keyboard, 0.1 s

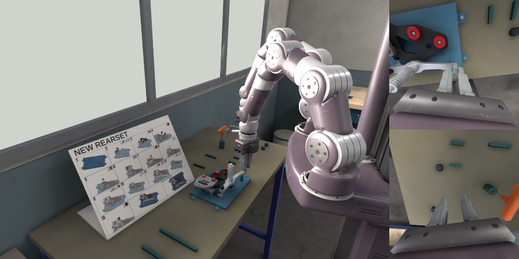R 253 522 1154, 0 100 0, -95 0 31, 33. L 211 544 898, 0 100 0, 81 0 59, 15. Base. Camera 623, 0 39 92, 100 0 0

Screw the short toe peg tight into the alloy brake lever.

L> x15
